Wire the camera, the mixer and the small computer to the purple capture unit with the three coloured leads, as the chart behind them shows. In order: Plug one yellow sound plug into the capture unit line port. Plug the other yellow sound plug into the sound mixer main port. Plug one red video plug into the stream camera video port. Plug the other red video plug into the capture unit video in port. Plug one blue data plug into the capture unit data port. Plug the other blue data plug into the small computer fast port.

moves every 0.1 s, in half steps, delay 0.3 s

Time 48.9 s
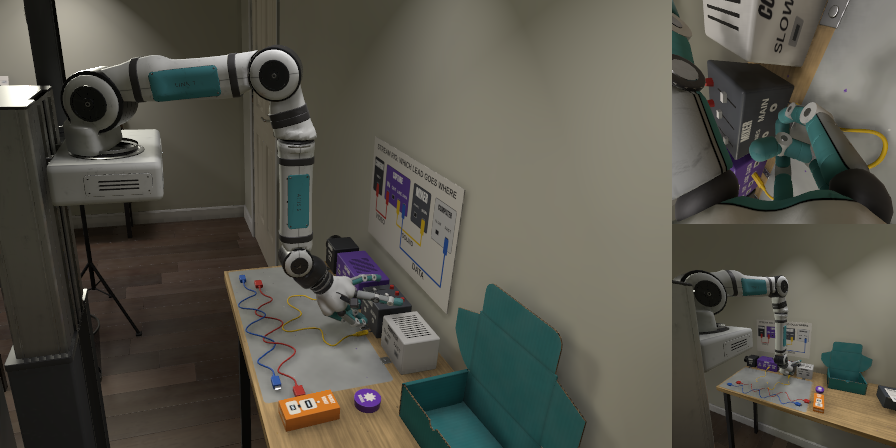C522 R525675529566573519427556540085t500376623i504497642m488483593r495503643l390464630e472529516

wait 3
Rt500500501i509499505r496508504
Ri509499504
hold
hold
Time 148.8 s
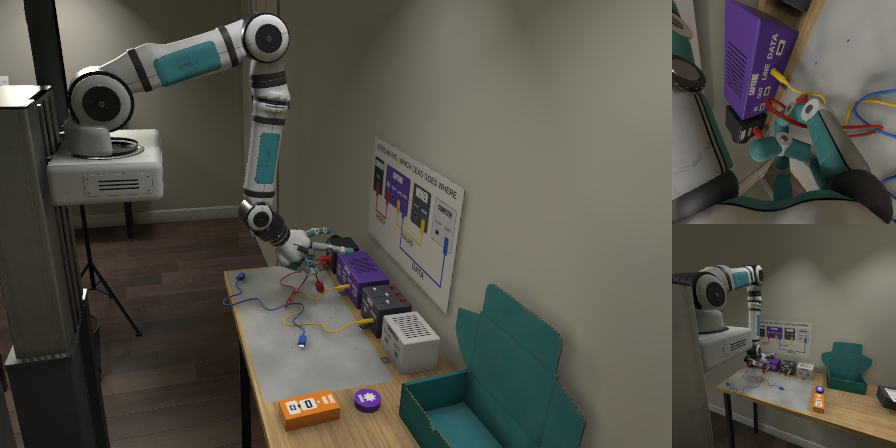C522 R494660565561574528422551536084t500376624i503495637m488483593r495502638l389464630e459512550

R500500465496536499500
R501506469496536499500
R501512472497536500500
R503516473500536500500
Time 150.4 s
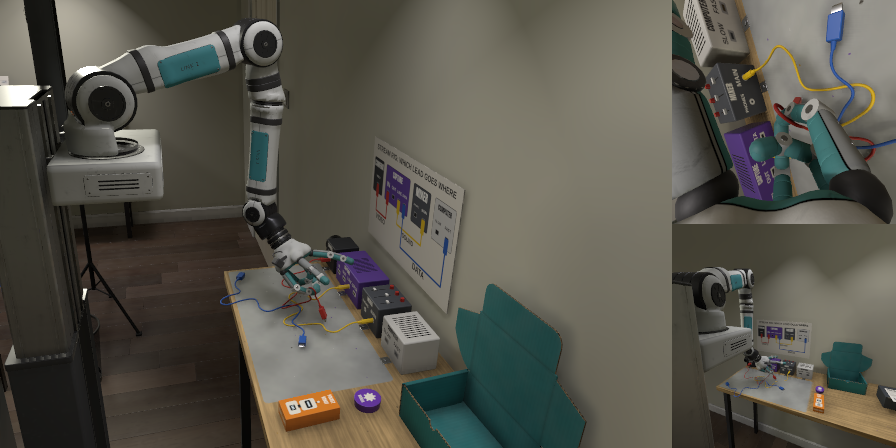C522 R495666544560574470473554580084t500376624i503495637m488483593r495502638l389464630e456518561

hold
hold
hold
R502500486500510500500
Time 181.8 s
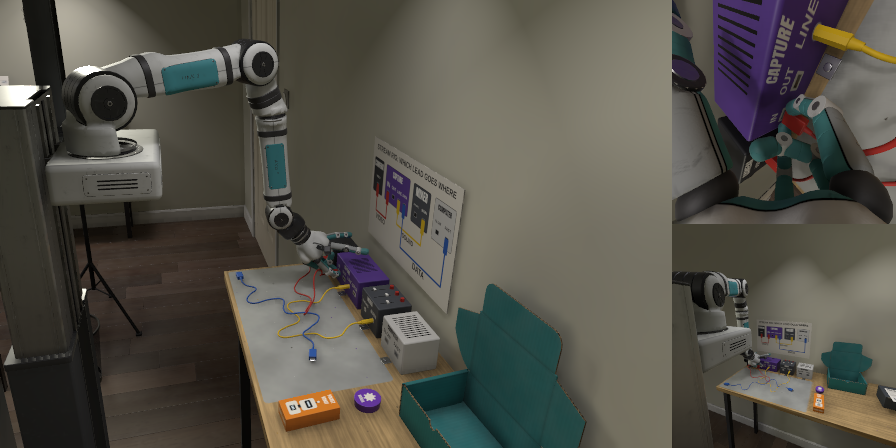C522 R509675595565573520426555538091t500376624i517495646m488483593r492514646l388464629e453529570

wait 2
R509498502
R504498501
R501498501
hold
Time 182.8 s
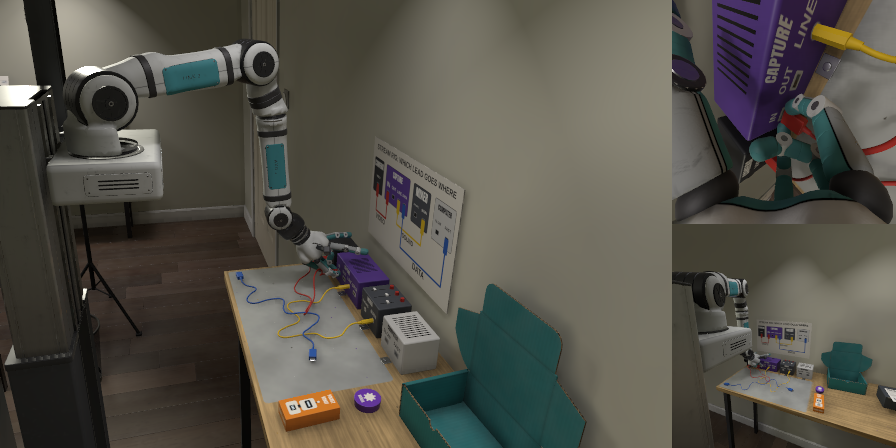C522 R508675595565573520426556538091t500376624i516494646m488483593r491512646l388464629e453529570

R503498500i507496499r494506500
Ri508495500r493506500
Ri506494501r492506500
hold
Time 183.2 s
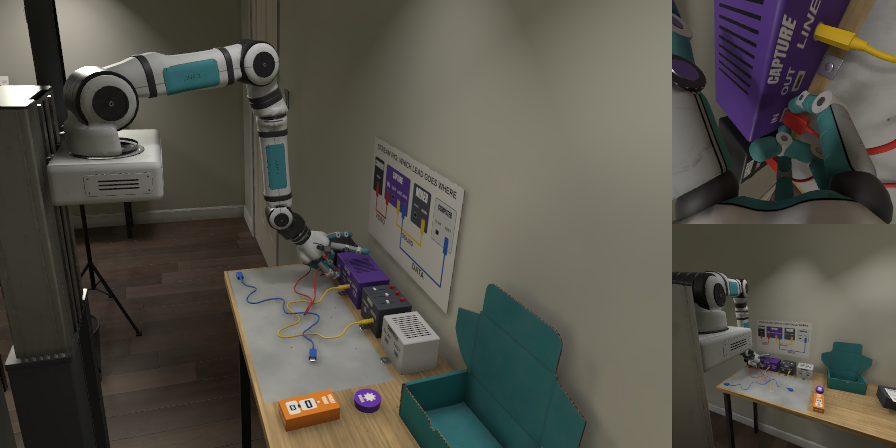C522 R509675595566573520426556538095t500376624i523493645m488483593r488519645l388464629e453529570

hold
Ri492502501r505496501
hold
hold
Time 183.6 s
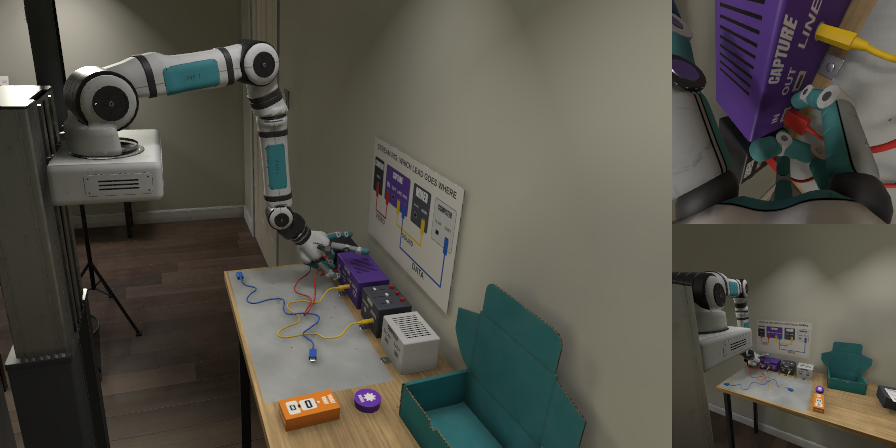C522 R509675596566573520426556538101t500376624i528490646m488483593r480524645l388464629e453529570

Ri491501500
R499498499i490500499r501498500
R495500493503498494500i490498498r500499500
R488502486505498491500i493495496
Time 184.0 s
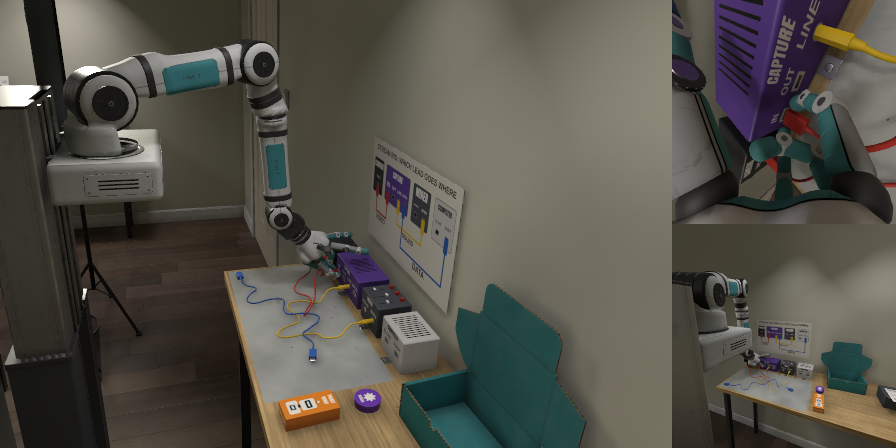C522 R509675595566573520426556538097t500376624i522494647m488483593r486520646l388464629e453529570

R481502485i500492498
R475502489503500497500i507495500
R475502489i508501501
R480502490i506504501
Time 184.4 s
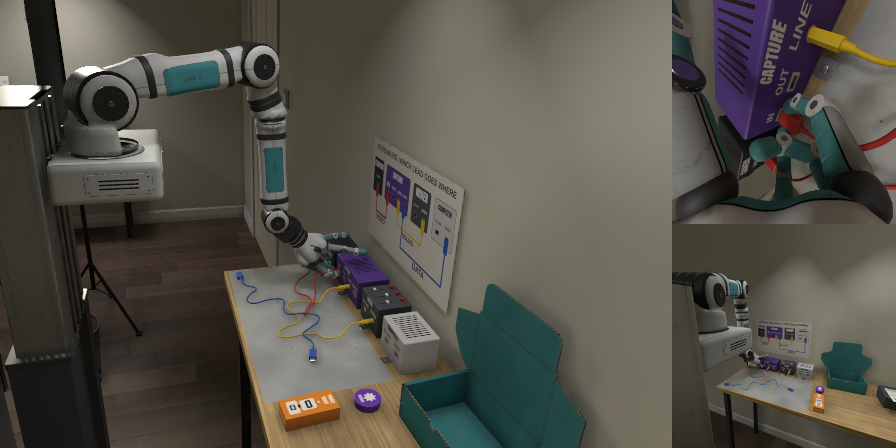C522 R507676594568570522428558539096t500376624i514489645m488483593r486519646l388464629e453531571

R484502491i503505501r500501500
R487500494
hold
hold
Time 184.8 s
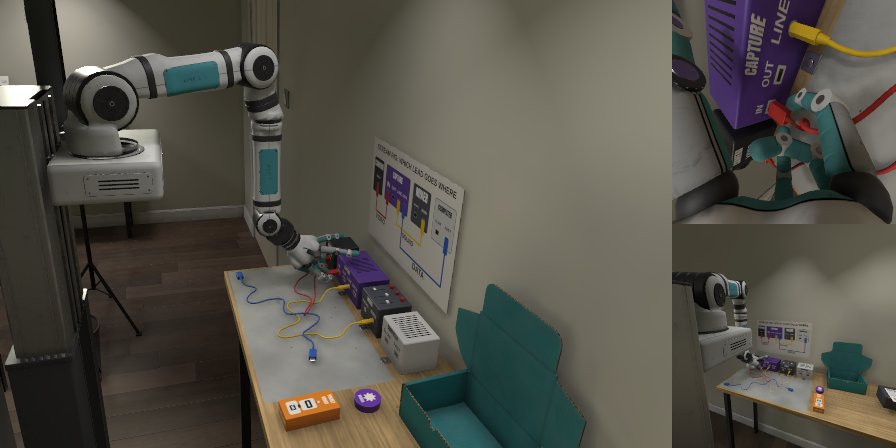C522 R502676592569569522429558539096t500376624i522491646m488483593r486519646l388464629e452531572

hold
Ri492503500r505493500
Ri484505492r510486492
Ri484505492
Ri484505491r509487491
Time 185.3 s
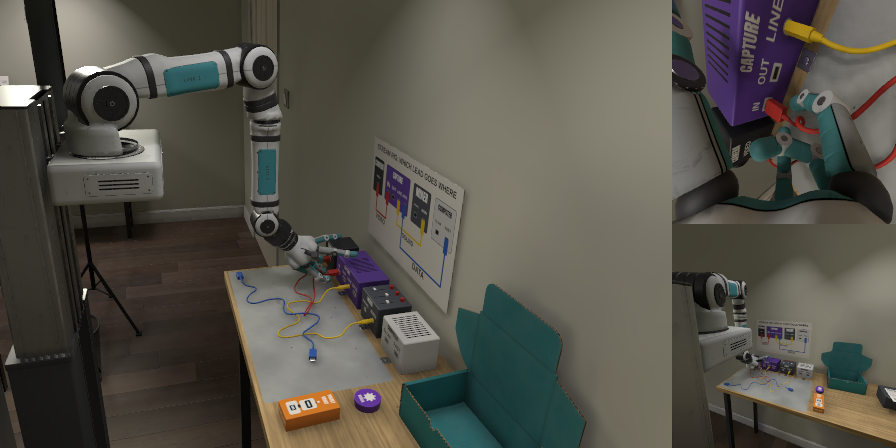C522 R502676592569569522429558539096t500376624i522493647m488483593r487519647l388464629e452531572

Ri486505489r509487489
Ri486506489
Ri488506490
Ri490507492r510489489
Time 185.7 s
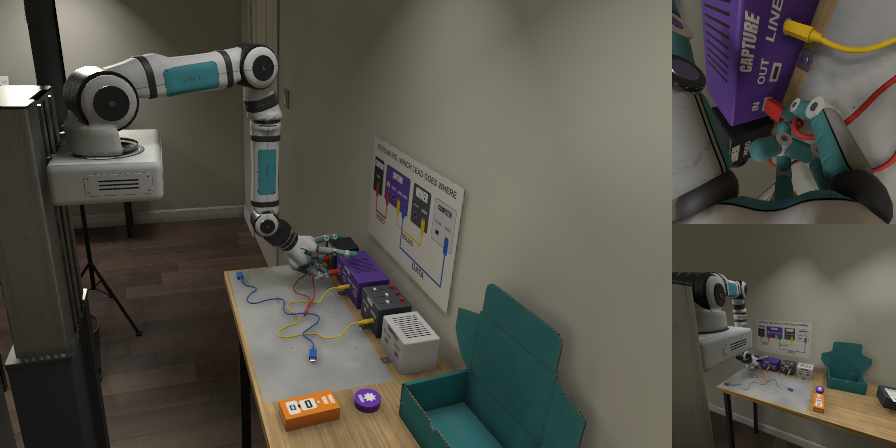C522 R501676592569569522429558539088t500376624i509496641m488483593r492509642l388464629e452531572

hold
Ri491506493
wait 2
R504494501500500500500
R509490505
R513492506
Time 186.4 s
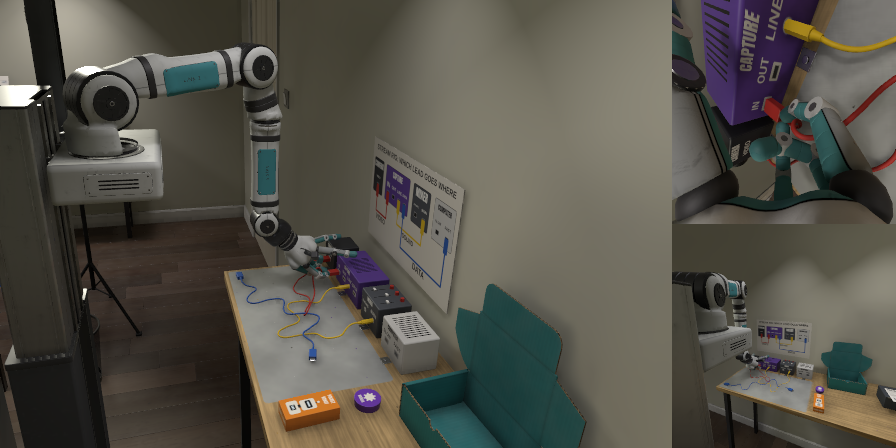C522 R501676592568569522428558539088t500376624i507495640m488483593r492509642l388464629e452531572

R519494509
R520490510
R520486510i490501494
R523490507r508486489
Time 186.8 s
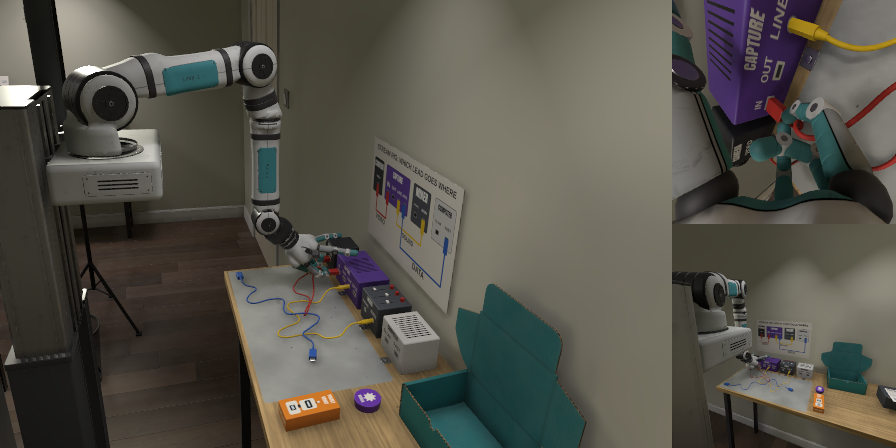C522 R502676593568570522428558538089t500376624i508499639m488483593r493511642l388464629e452531572

R526494504r506485489
R526492507i488500494r507485489
R526488510
hold
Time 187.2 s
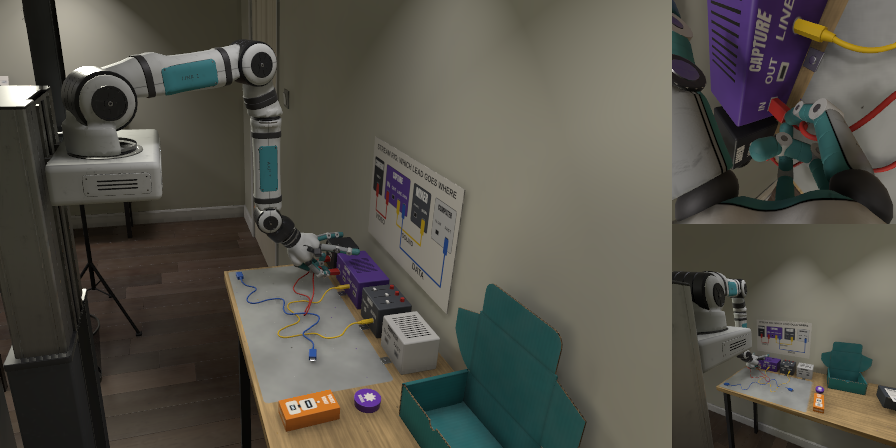C522 R503675593567571522427557538090t500376624i510501639m488483593r494513642l388464629e452530571

R522494509
R512498505
R503500500
R496504496
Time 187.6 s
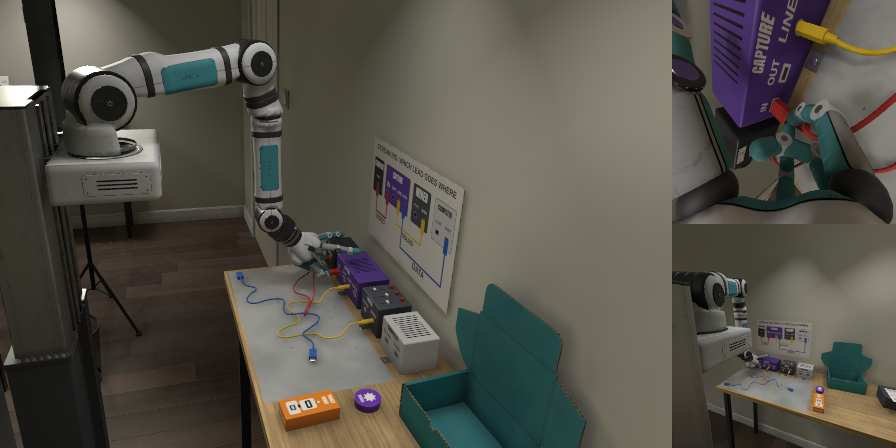C522 R503675593567571522427557538091t500376624i511503639m488483593r495515642l388464629e452529571

R490504493
Ri491502495
Ri492505495r510490491
Ri492504494r507493493
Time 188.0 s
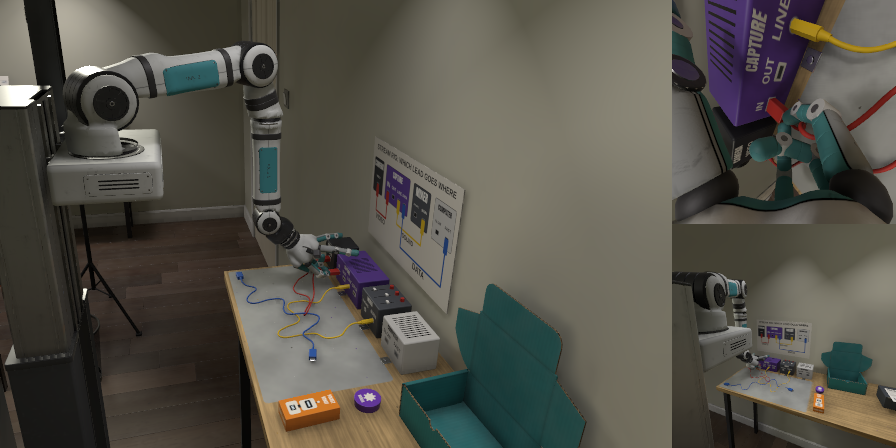C522 R502676593568570522428558539089t500376624i507497639m488483593r492510641l388464629e452531572

hold
R497498497i491504493
hold
hold
R494498497
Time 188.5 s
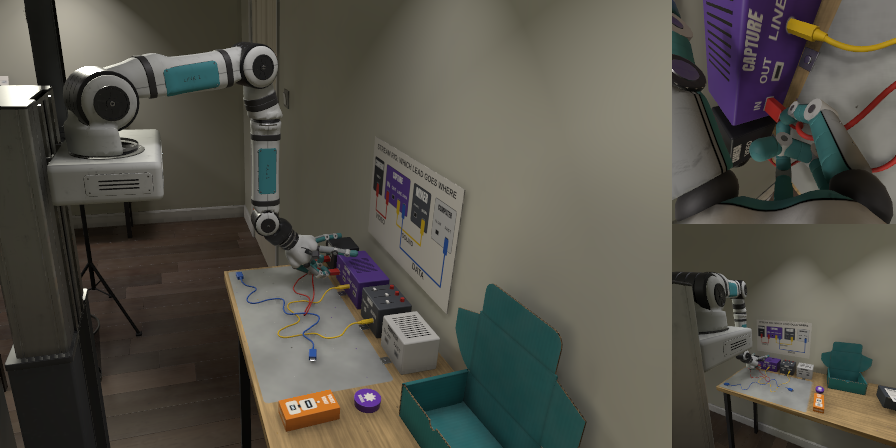C522 R502676592568569522428558539086t500376624i506497639m488483593r494506639l388464629e452531572

hold
hold
hold
Ri511497504r495509503
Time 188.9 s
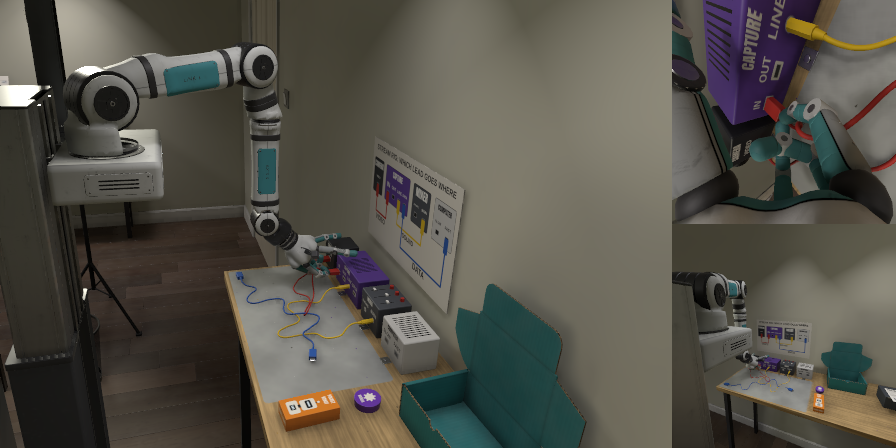C522 R502676593569569522429558539086t500376624i505496639m488483593r494505639l388464629e451531572

Ri510498503r495508501
hold
Ri509498504r496506504
Ri503500504r501500503
Ri499501503r503497502
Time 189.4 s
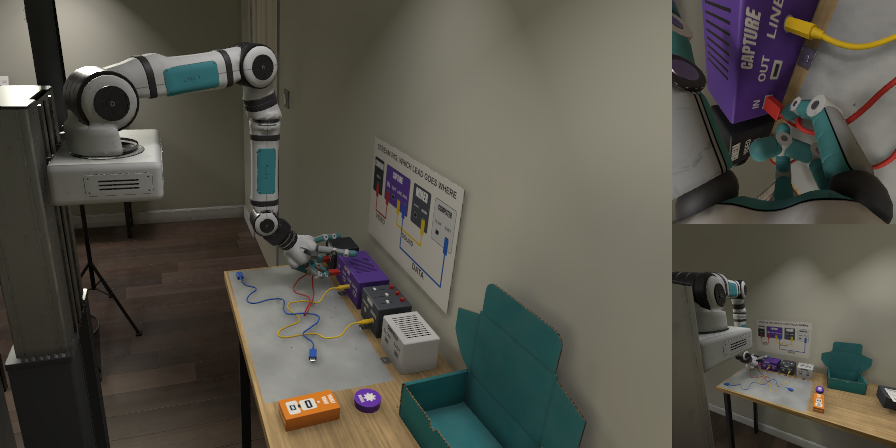C522 R501676592568569522428558539091t500376624i514494642m488483593r490512640l388464629e451531572

R500498497i498501502r503497502
Ri498501501
Rr500501503
hold
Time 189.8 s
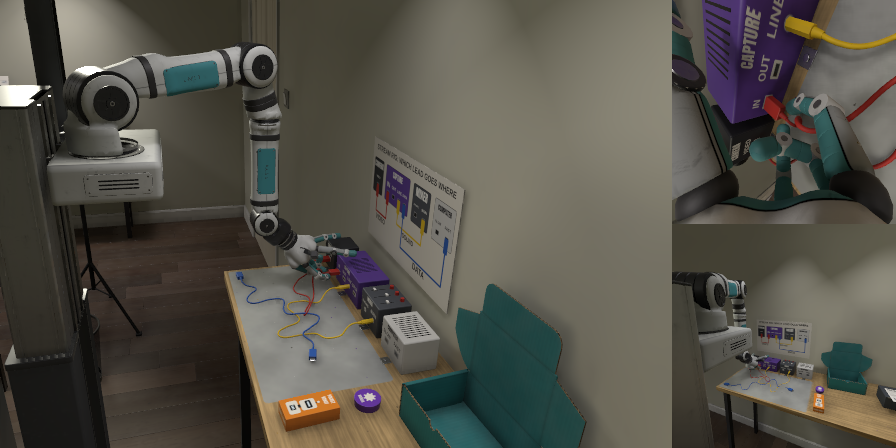C522 R501676592568569522428558539090t500376624i516494646m488483593r491512643l388464629e451531572

hold
Rr500501501
hold
R501498499
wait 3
R501482493
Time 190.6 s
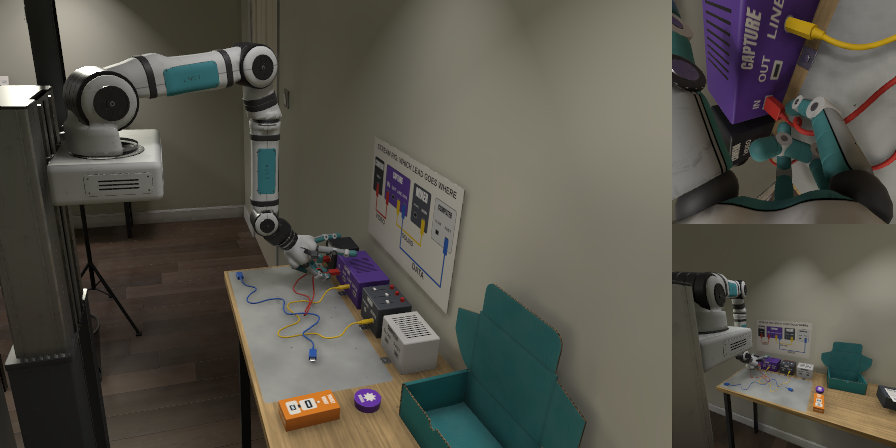C522 R502676593568569522428558539091t500376624i516495647m488483593r491513647l388464629e452531572

R502466486
R504456477
R504450471
R494440473
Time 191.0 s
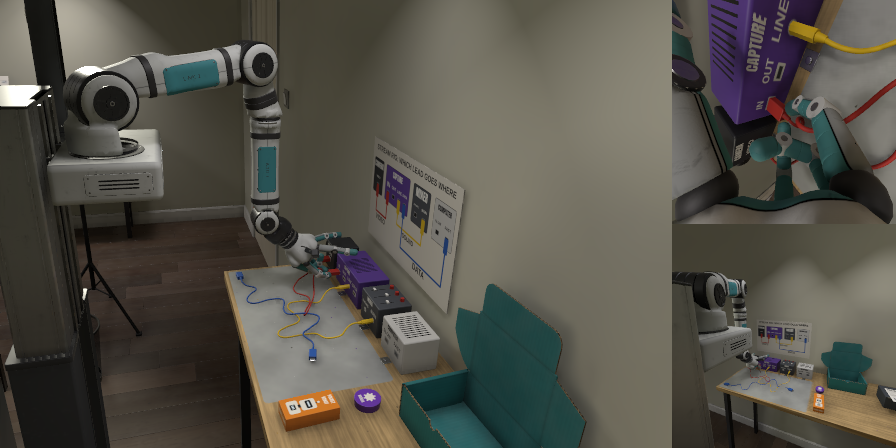C522 R502673591568569522428558539091t500376624i516495647m488483593r491513647l388464629e452528571

R481436480
R471446487
R468462493
R473474497
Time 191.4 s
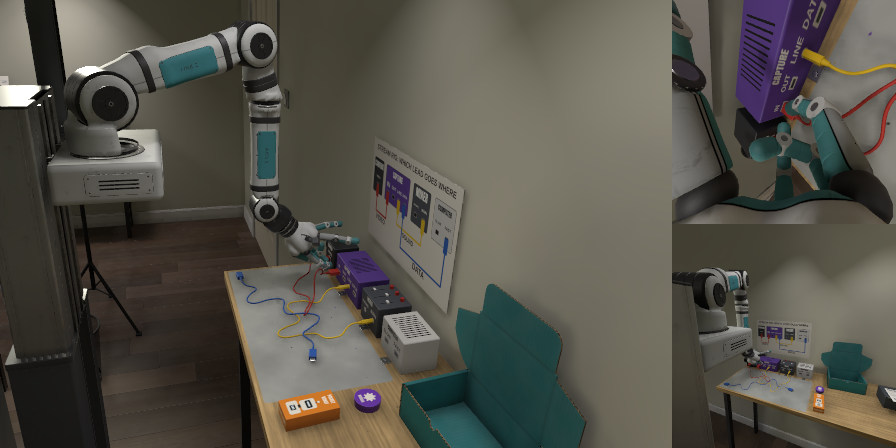C522 R500661586568569522428558539091t500376624i516495647m488483593r491513647l388464629e451515567

R479482497
R484488497
R489492498
hold
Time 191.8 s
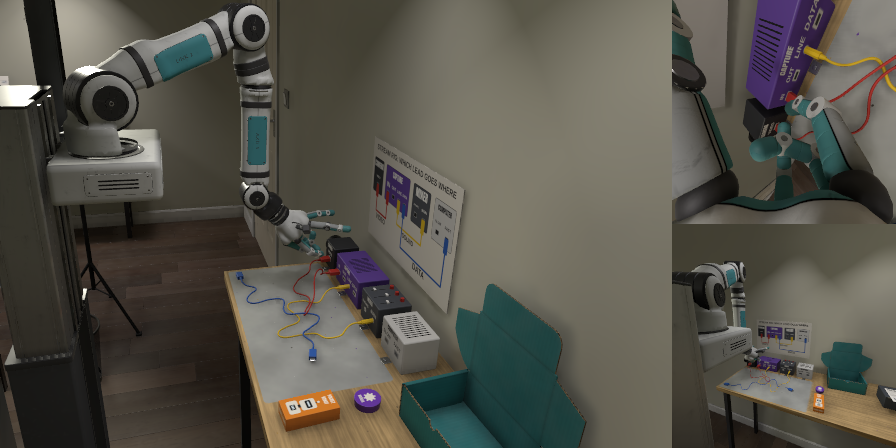C522 R494654586568570522428558539091t500376624i516495647m488483593r491513647l388464629e447509568

hold
hold
R487502494499490501500
R474506493496480502500
R466510490496474502500
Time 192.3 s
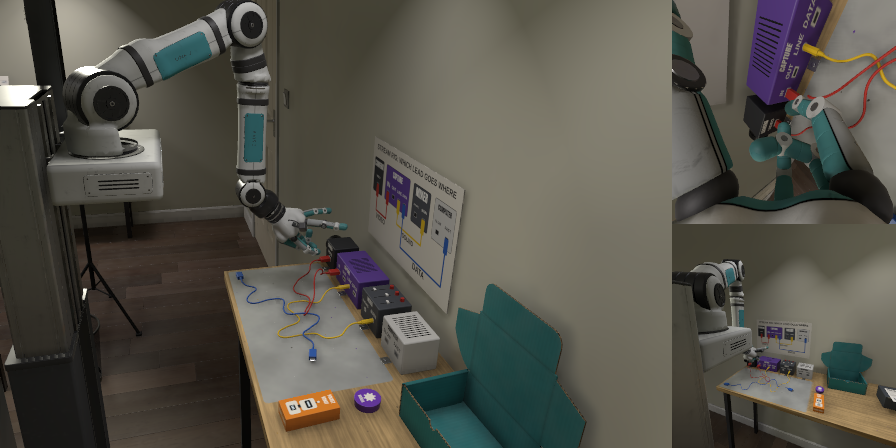C522 R493654586568569522428558539091t500376624i516495647m488483593r491513647l388464629e446508568

R460512488494468503500
R457514488494464503500
R457516488494464503500
R457514488496464504500
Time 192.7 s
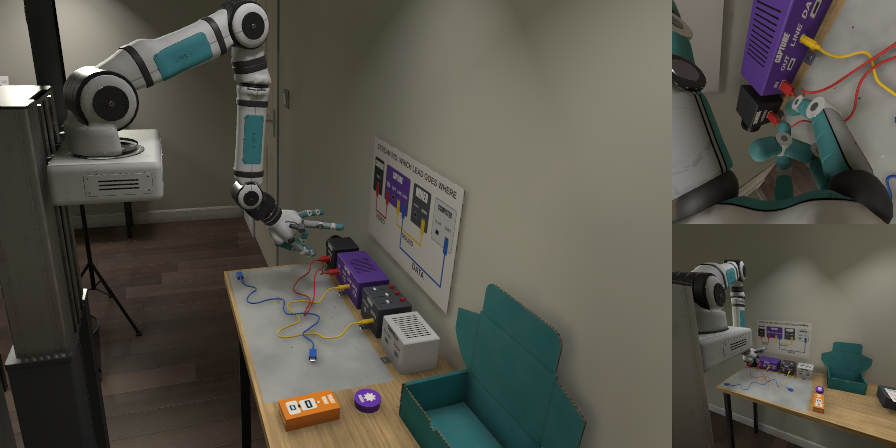C522 R487656585563571530423558525091t500376624i516495647m488483593r491513647l388464629e449509566

R457514488495464506500
R457514488494464503500
R457514488494464503500
R458514489496464504500
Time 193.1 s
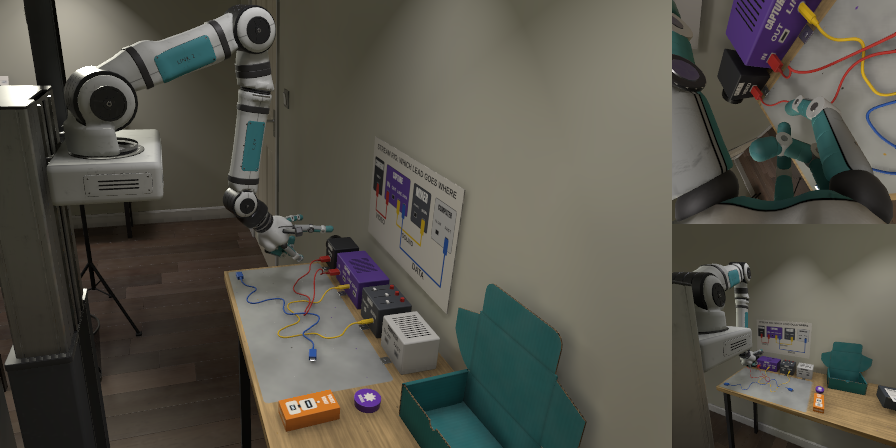C522 R478659584551575543417556501091t500376624i516495647m488483593r491513647l388464629e453511561

R458514489495464506500
R458514489493464505500
R458514489494464503500
R457514491494464503500
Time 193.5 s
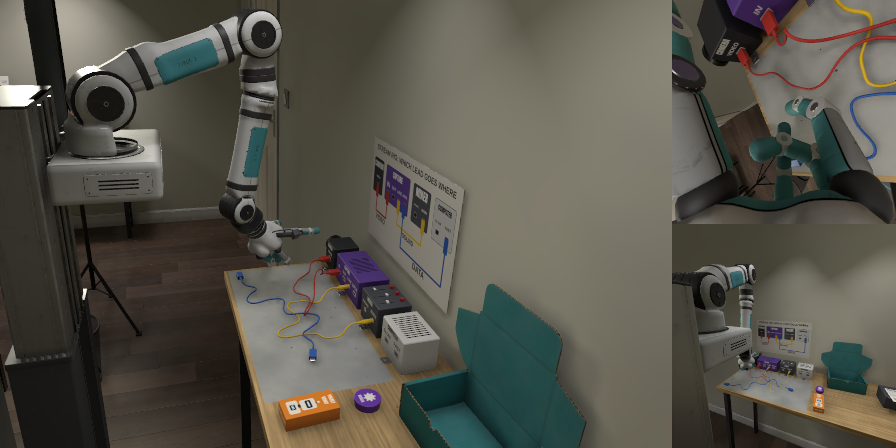C522 R468663582536578551419554475091t500376624i516495647m488483593r491513647l388464629e457513556

R458514489494466503500
R458514489496466504500
R457514491495464506500
R458514489493464505500
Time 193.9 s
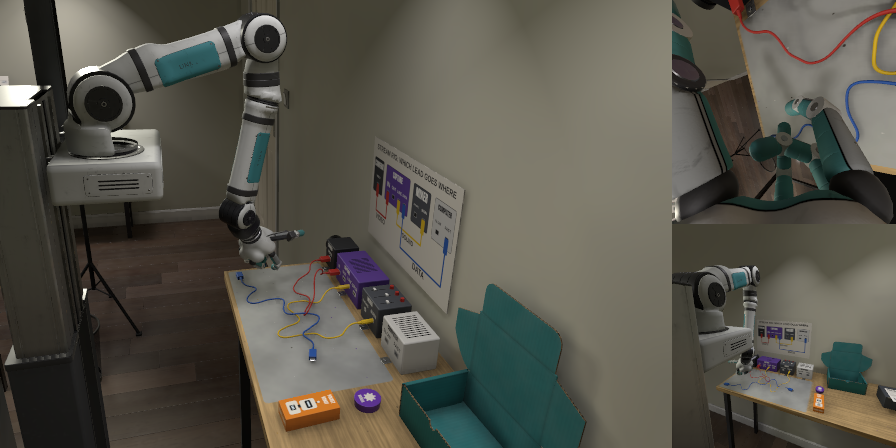C522 R458666581520581555428550452091t500376624i516495647m488483593r491513647l388464629e460515552

R460514491494466503500
R464512492494470503500
R471508493496476504500
R478506494497484503500
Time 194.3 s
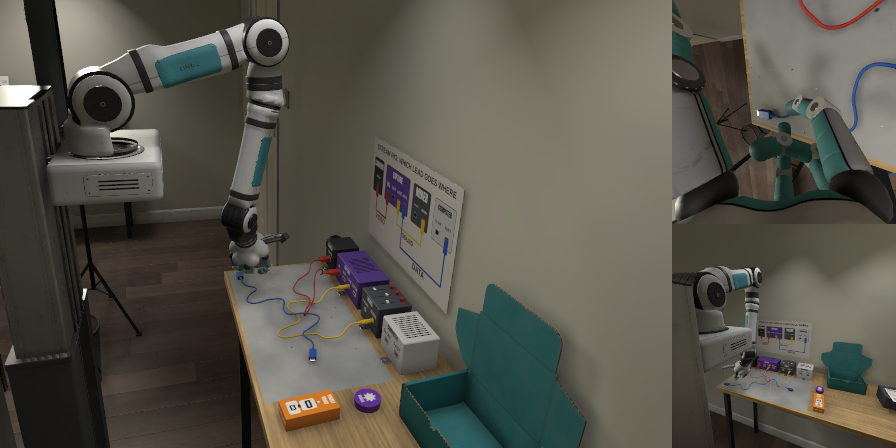C522 R448671579501584554444545430091t500376624i516495647m488483593r491513647l388464629e461517551

R486504495499490501500
R490502496499492501500
R491500498500494500500
R494500497500496500500
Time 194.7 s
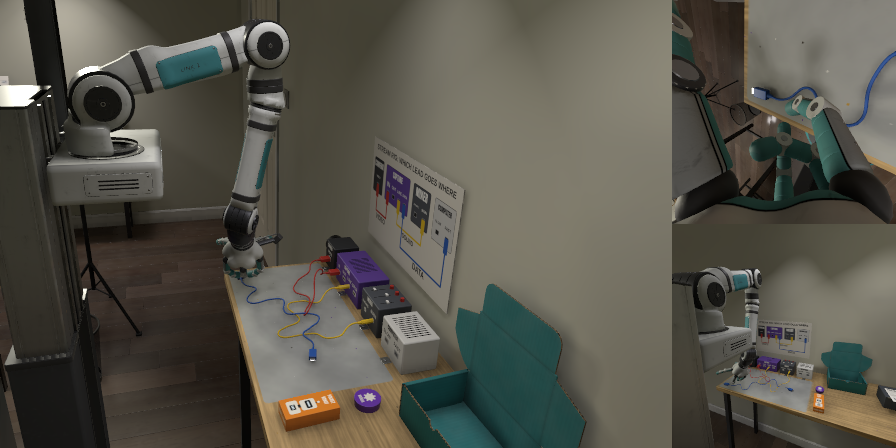C522 R443672578492585551453542422091t500376624i516495647m488483593r491513647l388464629e461518552

hold
R497498497
hold
hold
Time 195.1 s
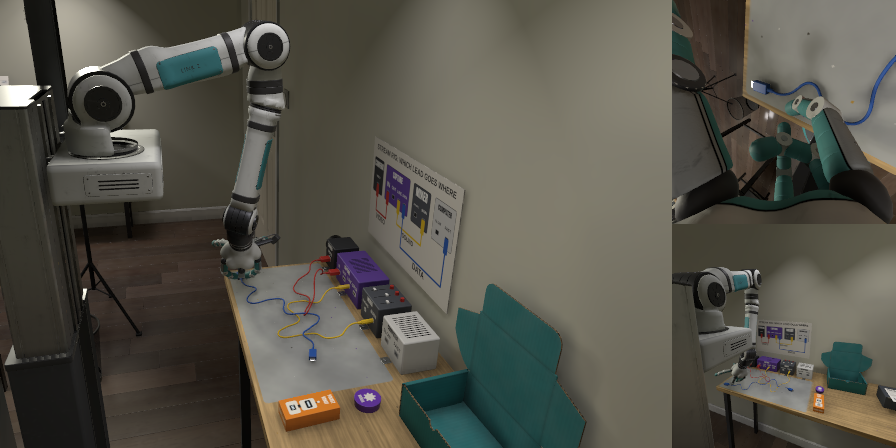C522 R442673578490586550456542420091t500376624i516495647m488483593r491513647l388464629e461518552

hold
hold
R495504514500494500500
R492510533503488500500
R487516550504484501500
